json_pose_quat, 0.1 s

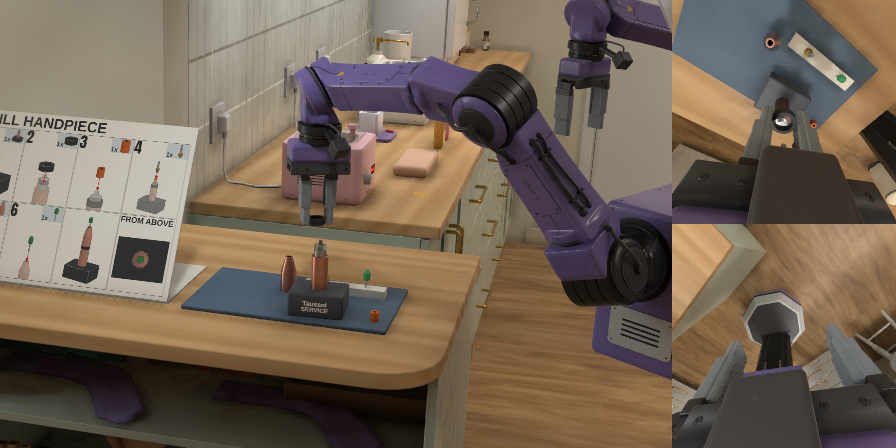R 397 -148 266, 0 0 -100, 0 -100 0, 94. L 517 388 160, 1 0 -100, -54 -84 0, 27. Base. Camera -739 1568 676, 68 -67 -29, -69 -72 4
{"right": {"position": [0.397, -0.148, 0.266], "rotation": [0.000, -1.000, 0.000, 0.000], "gripper": 0.094}, "left": {"position": [0.517, 0.388, 0.160], "rotation": [0.001, 0.959, -0.283, 0.004], "gripper": 0.027}, "base": [0.000, 0.000, 0.000]}

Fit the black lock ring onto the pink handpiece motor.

{"right": {"position": [0.397, -0.149, 0.266]}, "left": {"position": [0.492, 0.403, 0.153], "rotation": [0.002, 0.959, -0.283, 0.000], "gripper": 0.021}}
